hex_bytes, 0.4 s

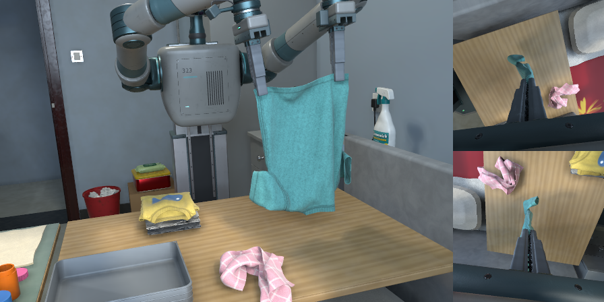R 78 91 1012, 14 99 -3, -25 7 97, 3. L 272 71 1051, 2 100 -9, 11 -9 -99, 3. Base. Camera 478, -1 23 97, 100 5 0

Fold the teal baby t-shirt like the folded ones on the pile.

7F87867BE8378F97E0F9A81580C84F7F280E6E7FB6800800800
